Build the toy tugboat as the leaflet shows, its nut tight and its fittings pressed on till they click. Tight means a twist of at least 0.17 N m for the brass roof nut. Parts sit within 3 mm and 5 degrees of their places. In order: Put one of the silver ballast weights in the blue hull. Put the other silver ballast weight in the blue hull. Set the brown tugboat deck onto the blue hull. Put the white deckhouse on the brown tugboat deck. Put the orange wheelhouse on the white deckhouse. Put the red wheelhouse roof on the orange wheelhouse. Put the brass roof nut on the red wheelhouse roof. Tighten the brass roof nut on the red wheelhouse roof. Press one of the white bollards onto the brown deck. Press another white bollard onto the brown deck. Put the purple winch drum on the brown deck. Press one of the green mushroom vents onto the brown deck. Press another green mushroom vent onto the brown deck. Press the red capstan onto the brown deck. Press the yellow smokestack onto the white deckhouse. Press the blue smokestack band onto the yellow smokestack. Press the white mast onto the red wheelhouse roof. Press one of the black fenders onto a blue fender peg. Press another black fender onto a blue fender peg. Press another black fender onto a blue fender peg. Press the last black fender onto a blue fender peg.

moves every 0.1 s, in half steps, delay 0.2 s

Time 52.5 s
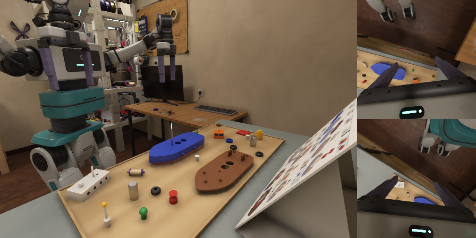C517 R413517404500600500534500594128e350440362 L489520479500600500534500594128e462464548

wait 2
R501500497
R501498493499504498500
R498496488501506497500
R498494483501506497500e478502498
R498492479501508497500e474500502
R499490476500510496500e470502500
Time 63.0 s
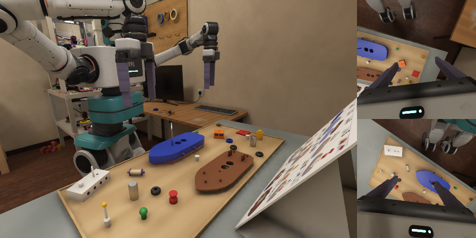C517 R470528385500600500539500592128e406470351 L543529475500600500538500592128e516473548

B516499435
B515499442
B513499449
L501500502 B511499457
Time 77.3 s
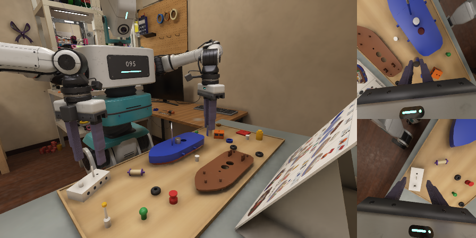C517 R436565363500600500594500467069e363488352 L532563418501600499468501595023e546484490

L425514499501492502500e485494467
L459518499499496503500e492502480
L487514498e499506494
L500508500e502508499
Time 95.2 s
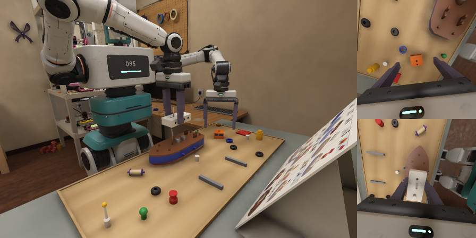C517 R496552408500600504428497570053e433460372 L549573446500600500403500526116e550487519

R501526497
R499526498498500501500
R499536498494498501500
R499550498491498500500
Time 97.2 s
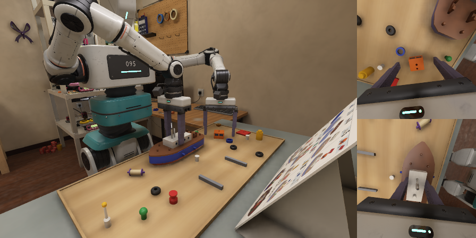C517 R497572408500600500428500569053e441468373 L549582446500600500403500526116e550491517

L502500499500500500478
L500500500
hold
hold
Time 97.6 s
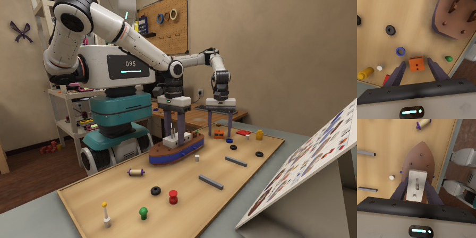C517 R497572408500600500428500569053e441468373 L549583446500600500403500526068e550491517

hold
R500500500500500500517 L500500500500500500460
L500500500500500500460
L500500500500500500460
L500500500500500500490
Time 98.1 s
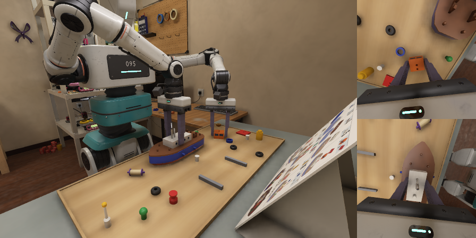C517 R497572408500600500428500569053e441468373 L549583446500600500403500526045e550491517

L500500500500500500490
L500500500500500500490
R499490498
R499472498500498500500
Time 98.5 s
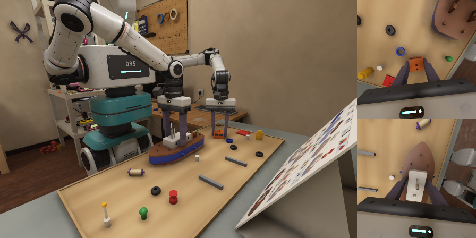C517 R497572408500600500428500569070e441468373 L549583446500600500403500526045e550491517

R489456488500480500500 L496490497
R472444467498452501500 L490470494500502500500
R456454451498430501500 L467454476500508500500
R449482445500422500500 L438444454500516500500e496466457
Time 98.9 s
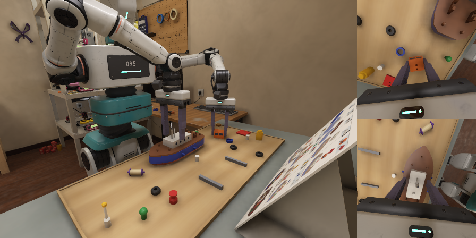C517 R495565406500600500420500560070e438465372 L548581445500600500403500526045e550491517

R451502444501420502500 L418440437500522500500e492458432
R452506446501418502500 L410436434500526500500
R454508450500418500500 L410438434500530500500
R457508452498418501500 L410438436501532502500
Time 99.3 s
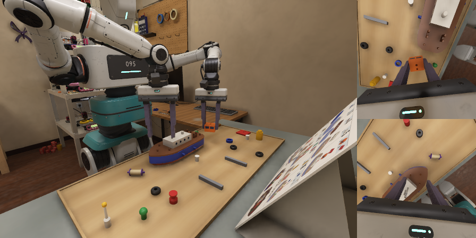C517 R484561394500600500400500504070e424466362 L534568435501600500408501539045e549484508

R457506452498418501500 L411438433501532502500
R456506451498418501500e442518476 L411438433500530500500e463464420
R455508449500418500500e440518479 L413442437498524501500e459466425
R453508448500420500500 L422448441498518501500e458474432
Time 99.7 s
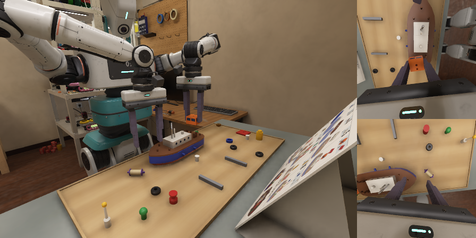C517 R475562384500600500413500451070e410472353 L516556422500600501418500558045e544477490

R448508444499420503500 L444468457498514501500e467486450
R445508438498420501500 L475496482
R451508444500434500500 L495510496
R462506457501456502500 L501508502
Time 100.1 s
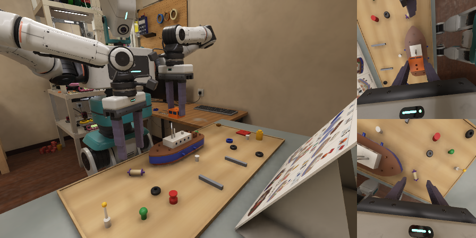C517 R463564371500600500465500406070e395477349 L498545409501600500429500570045e535471475

R475504473499476503500
R490502489498490501500
hold
hold
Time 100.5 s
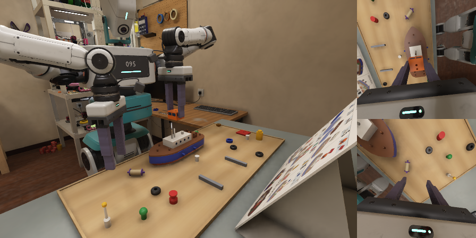C517 R455566363500600500494500400070e383482348 L498547409500600500429500570045e535471475

hold
L489500488504500500500
L479500477507500501500
L477504478507500501500
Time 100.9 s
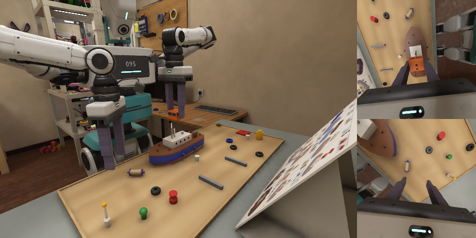C517 R455566363500600500494500400070e383482348 L498547409500600500428500570045e535471475

L485508483
L494514492
L498516496
L500514500
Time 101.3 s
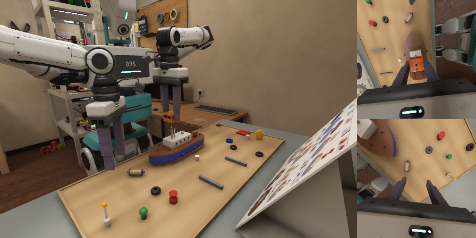C517 R455566363500600500494500400070e383482348 L494548405500600504428497570045e531472468

L498512501
L500508500
hold
hold
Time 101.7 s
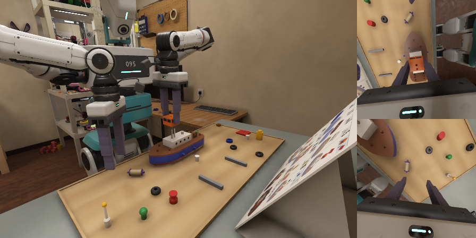C517 R455566363500600500494500400070e383482348 L494551405500600504428497570045e531474467

L500510500
L501520497502500499500
L501526497
L500526496
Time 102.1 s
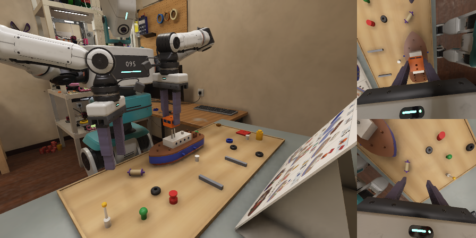C517 R455566363500600500494500400070e383482348 L494553405500600504428497570045e531474467

L501536497494498501500
L499544498491498500500
L501540502493500499500
L500528500
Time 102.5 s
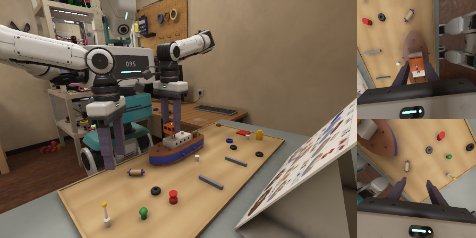C517 R455566363500600500494500400070e383482348 L494560404500600502428498569045e532477466

L500514500
hold
hold
L500500500500500500523
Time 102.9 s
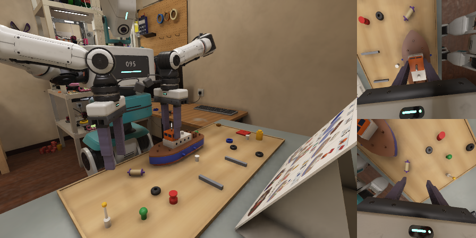C517 R455566363500600500494500400070e383482348 L494565404500600500428500569045e533480466

hold
hold
hold
L500498500
L501482502
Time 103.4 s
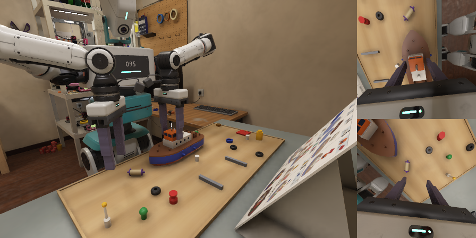C517 R455566363500600500494500400070e383482348 L494565404500600500428500569068e533480466

L505462504
L527446517e509468531
L555444532500502500500
L579474547500504500500
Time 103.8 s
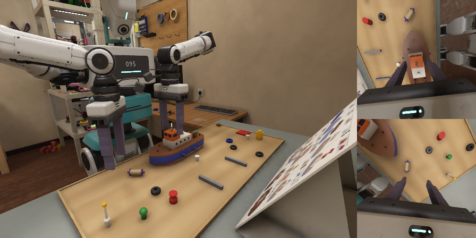C517 R455566363500600500494500400070e383482348 L495559405500600500428500569068e533478467

L594510555
L598530557503504501500
L597534556
L597532556500504500500
